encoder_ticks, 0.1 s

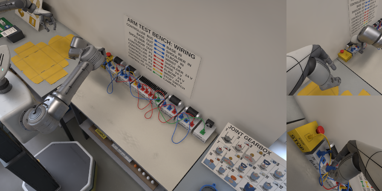R joints 105 10 -105 84 68 -87 86, 668 84 934, 2 -53 -84, 100 4 -1, 2, tips 16 37 133, 17 62 135, 7 49 68, -11 46 60. L joints 70 109 -58 115 127 -55 6, 522 419 1123, -13 -32 -94, -93 37 0, 12, tips 15 -31 134, 16 -71 135, 7 -47 80, -11 -43 71. Torso joints 675. Base. Camera 13 -914 2058, 44 42 -79, 69 -73 0
3241,2163,852,3008,2825,1057,3027,2,16,37,133,17,62,135,7,49,68,-11,46,60,2850,3284,1382,3357,3497,1427,2121,12,15,-31,134,16,-71,135,7,-47,80,-11,-43,71,675,0,0,2048

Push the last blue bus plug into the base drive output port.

3241,2104,813,2915,2839,1016,2951,0,20,70,118,24,30,118,7,48,68,-11,46,60,2850,3284,1383,3357,3497,1427,2121,12,15,-31,134,16,-71,135,7,-47,80,-11,-44,71,675,0,0,2048
